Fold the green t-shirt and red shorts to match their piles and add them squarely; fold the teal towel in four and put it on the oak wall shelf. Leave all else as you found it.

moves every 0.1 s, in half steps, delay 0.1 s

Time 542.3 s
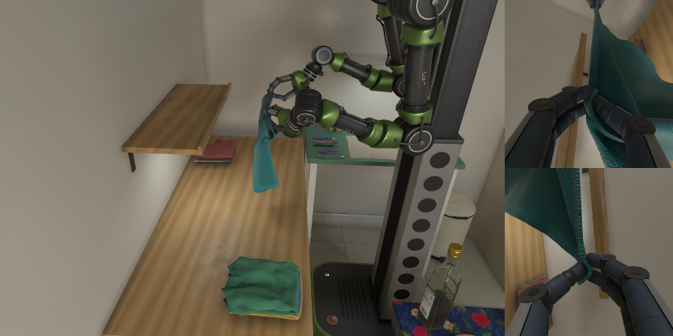C531 R519621596406526478473404503000t500490646i512505647m488503647e649615605 L512621533447518583527596497000t500507645i512496646m488495647e618621499

hold
hold
hold
hold
hold
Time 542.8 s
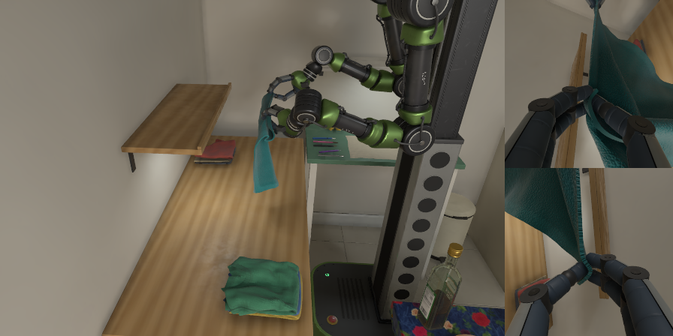C531 R519621596406526478473404503000t500490646i512505647m488504647e649615605 L512621533447518583527596497000t500507645i512496646m488495647e618621499

hold
hold
hold
hold
hold
hold
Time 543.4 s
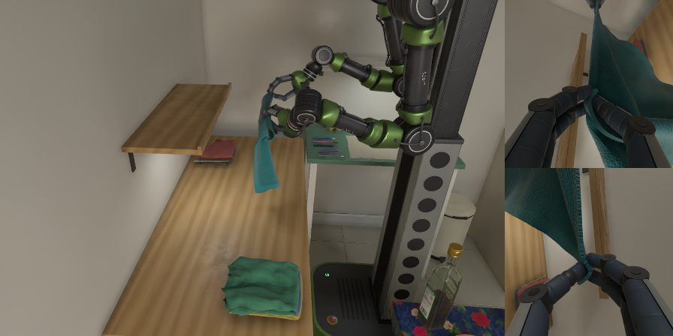C531 R519621596406526478473404503000t500490646i512505647m488504647e649615605 L512621533447518583527596497000t500507645i512496646m488495647e618621499

hold
hold
hold
R494504504500502500500 L492502497498500502500
R484508505502502502500 L482506499498502504500
R469514508502504504500 L468512502496504506500
